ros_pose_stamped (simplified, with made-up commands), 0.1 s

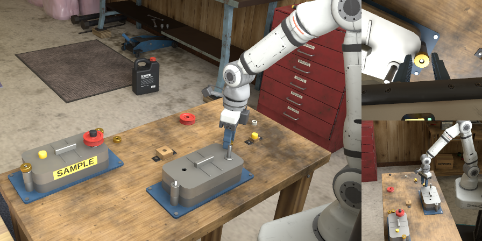R 434 134 89, 0 1 -100, 69 -72 0, 35. Base. Camera -397 703 746, 77 -37 -51, -40 -91 6
pose: {position: {x: 0.4343, y: 0.1337, z: 0.0886}, orientation: {x: -0.927, y: -0.375, z: -0.001, w: 0.002}}
gripper: {position: 0.0350}
base: {forward: 0.0000, left: 0.0000, turn_left: 0.000}

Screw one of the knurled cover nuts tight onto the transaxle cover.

pose: {position: {x: 0.4344, y: 0.1329, z: 0.0884}, orientation: {x: -0.801, y: -0.598, z: 0.001, w: -0.001}}
